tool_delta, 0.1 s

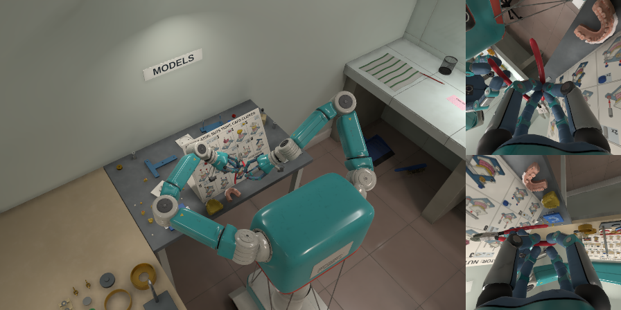R 86 1267 963, -73 68 -6, -38 -49 -78, 18, tips 0 -15 123, 16 0 123, 0 16 123, -15 0 124. L 32 1297 1017, 76 65 9, -60 74 -31, 5, tips 0 8 121, 11 0 122, 0 -11 123, -9 0 122. Base. Camera 1474, 1 77 64, 100 -2 0

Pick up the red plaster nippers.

R500500500500500500490t500505500i494500500m500494500r506500500 L500500500500500500495t500484489i476500482m500526481r524500482 B500500500
